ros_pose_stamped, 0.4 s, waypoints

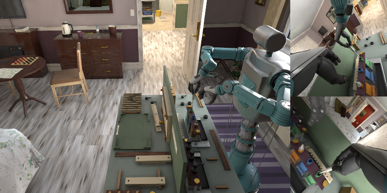R 479 -17 299, 0 0 -100, 97 26 0, 4, tips 15 34 125, 21 54 126, 4 53 126. L 440 152 339, 13 -16 -98, -63 75 -21, 49, tips 15 -15 124, 21 -79 125, 4 -79 125. Base. Camera 819 1215 1050, 1 -84 -54, -100 0 -2
right_pose: {position: {x: 0.4792, y: -0.0168, z: 0.2987}, orientation: {x: 0.608, y: 0.794, z: 0.001, w: 0.001}}
right_gripper: {position: 0.0041}
right_thumb: {thumb_x: 0.0153, thumb_y: 0.0345, thumb_z: 0.1248}
right_index: {index_x: 0.0211, index_y: 0.0541, index_z: 0.1255}
right_middle: {middle_x: 0.0036, middle_y: 0.0530, middle_z: 0.1255}
left_pose: {position: {x: 0.4403, y: 0.1520, z: 0.3391}, orientation: {x: -0.341, y: 0.934, z: -0.100, w: 0.035}}
left_gripper: {position: 0.0494}
left_thumb: {thumb_x: 0.0149, thumb_y: -0.0147, thumb_z: 0.1242}
left_index: {index_x: 0.0209, index_y: -0.0792, index_z: 0.1252}
left_middle: {middle_x: 0.0039, middle_y: -0.0790, middle_z: 0.1255}
base: {forward: 0.0000, left: 0.0000, turn_left: 0.000}

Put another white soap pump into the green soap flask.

right_pose: {position: {x: 0.4790, y: -0.0157, z: 0.2100}, orientation: {x: 0.608, y: 0.794, z: -0.004, w: 0.017}}
right_gripper: {position: 0.0000}
right_thumb: {thumb_x: 0.0154, thumb_y: 0.0398, thumb_z: 0.1231}
right_index: {index_x: 0.0204, index_y: 0.0516, index_z: 0.1247}
right_middle: {middle_x: 0.0040, middle_y: 0.0515, middle_z: 0.1248}
left_pose: {position: {x: 0.4407, y: 0.1520, z: 0.3391}, orientation: {x: -0.341, y: 0.934, z: -0.100, w: 0.035}}
left_gripper: {position: 0.0490}
left_thumb: {thumb_x: 0.0150, thumb_y: -0.0146, thumb_z: 0.1242}
left_index: {index_x: 0.0209, index_y: -0.0790, index_z: 0.1252}
left_middle: {middle_x: 0.0039, middle_y: -0.0789, middle_z: 0.1255}
